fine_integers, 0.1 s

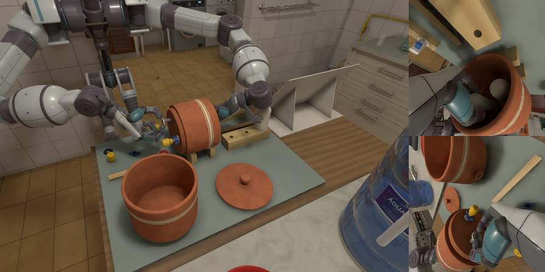R 701 114 155, 1 100 -5, 50 -5 -86, 11, tips 24 35 133, 27 78 136, 9 55 82. L 711 251 156, -14 -98 12, 61 1 80, 41, tips 22 -28 153, 30 -88 154, 6 -90 154. Base. Camera 1372 -52 656, -68 35 -64, 44 90 2
70059,11364,15466,-15803,-4221,-4123,1125,2421,3483,13348,2656,7808,13555,885,5486,8171,71070,25064,15591,14412,3662,-6410,4069,2183,-2784,15289,3047,-8793,15442,581,-8993,15413,0,0,0

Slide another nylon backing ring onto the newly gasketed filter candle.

70067,11702,15523,-15786,-4208,-4131,0,2428,3779,13217,2717,7421,13405,883,5488,8161,71061,25059,15629,14393,3656,-6413,2552,2367,-5435,14583,2969,-7105,15037,636,-7901,15049,-15,-5,0
